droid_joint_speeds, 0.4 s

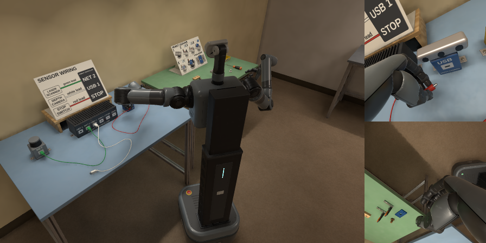R joints 15 39 33 102 71 -113 144, 540 -451 220, 68 69 -27, -27 -11 -96, 26, tips 17 25 124, 25 68 125, 6 68 125, -13 41 66. L joints 7 99 -34 117 49 -58 102, 500 490 84, 2 -12 -99, -58 -81 9, 6, tips 17 -34 124, 24 -57 125, 6 -56 124, -14 -42 56. Torso joints 679. Base. Camera -1068 467 1091, 78 -19 -60, -23 -97 0

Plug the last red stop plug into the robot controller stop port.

[0.00, 0.00, 0.00, 0.00, 0.00, 0.00, 0.00, 0.73, 0.000, 0.000, 0.000, 0.000, 0.000, 0.000, 0.000, 0.000, 0.000, 0.000, 0.000, 0.000, -0.20, 0.32, 0.05, 0.07, 0.28, 0.00, 0.57, 1.00, 0.000, 0.000, 0.000, 0.000, 0.000, 0.000, 0.000, 0.000, 0.000, 0.000, 0.000, 0.000, 0.000, 0.000, 0.000, 0.000]
